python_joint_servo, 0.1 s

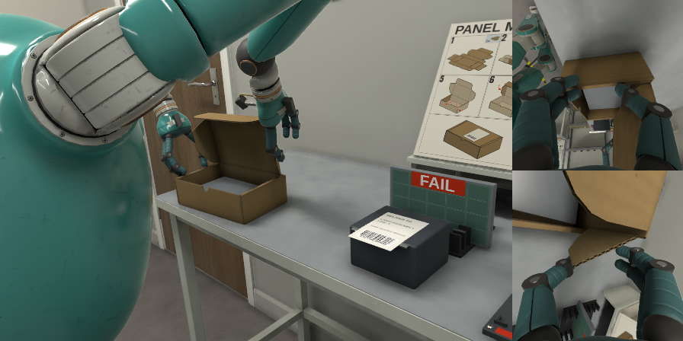R joints 128 50 -111 118 67 -46 87, 497 -21 957, 48 24 -85, 80 29 53, 52, tips 0 -35 145, 12 34 146, -12 33 147. L joints 72 91 -70 119 -70 51 33, 407 239 885, 5 -47 -88, 100 -4 8, 51, tips 0 34 146, 12 -34 146, -12 -33 147. Torso joints 450. Base. Camera -134 -676 1192, 61 73 -31, 75 -66 -9
right.servo_j([2.239, 0.876, -1.931, 2.068, 1.169, -0.811, 1.527])
right.gripper.move(0.052)
right.move_thumb(0.000, -0.035, 0.145)
right.move_index(0.012, 0.034, 0.146)
right.move_middle(-0.012, 0.033, 0.147)
left.servo_j([1.265, 1.585, -1.213, 2.073, -1.226, 0.895, 0.569])
left.gripper.move(0.051)
left.move_thumb(0.000, 0.034, 0.146)
left.move_index(0.012, -0.034, 0.146)
left.move_middle(-0.012, -0.033, 0.147)
torso.move(0.450)
base.move(0.000, 0.000, 0.000)

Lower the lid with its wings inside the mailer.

right.servo_j([2.279, 0.850, -1.939, 2.055, 1.196, -0.837, 1.438])
right.move_index(0.012, 0.034, 0.147)
right.move_middle(-0.012, 0.034, 0.147)
left.servo_j([1.255, 1.555, -1.235, 2.065, -1.275, 0.878, 0.589])
left.gripper.move(0.056)
left.move_thumb(0.000, 0.038, 0.147)
left.move_middle(-0.012, -0.035, 0.150)
torso.move(0.449)
